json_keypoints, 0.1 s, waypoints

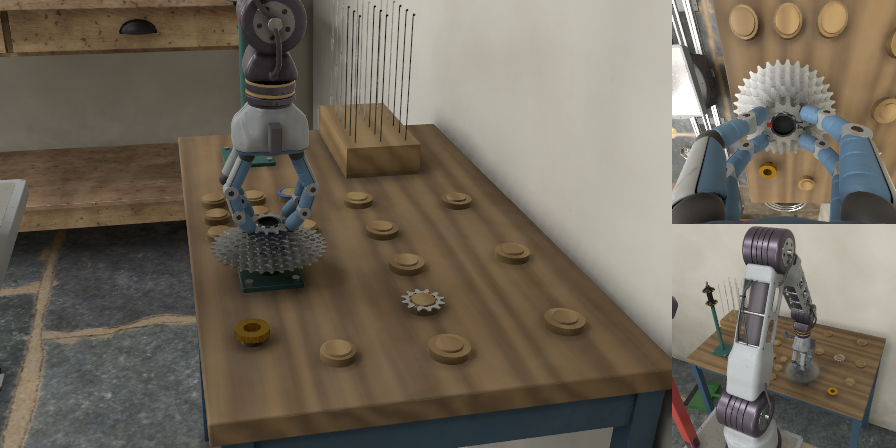R 728 3 90, -2 2 -100, 100 -1 -2, 35, tips 19 -25 146, 18 26 146, -18 26 146, -18 -27 147. Base. Camera 598 -937 519, 20 88 -42, 98 -22 1
{"arm": {"points": [730.7, 0.2, 210.2, 700.2, 3.1, 90.9, 755.6, 2.7, 89.7], "thumb": [18.8, -25.0, 146.2], "index": [18.4, 26.4, 146.5], "middle": [-18.4, 25.6, 146.1], "ring": [-18.4, -26.5, 146.7]}, "base": [0.0, 0.0, 0.000]}

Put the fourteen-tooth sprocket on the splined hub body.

{"arm": {"points": [730.7, 0.4, 208.1, 707.6, 3.2, 88.6, 748.1, 2.9, 87.7], "thumb": [18.8, -23.2, 145.9], "index": [18.4, 21.5, 145.3], "middle": [-18.4, 21.6, 145.3], "ring": [-18.4, -20.5, 145.7]}, "base": [0.2, 0.4, 0.000]}
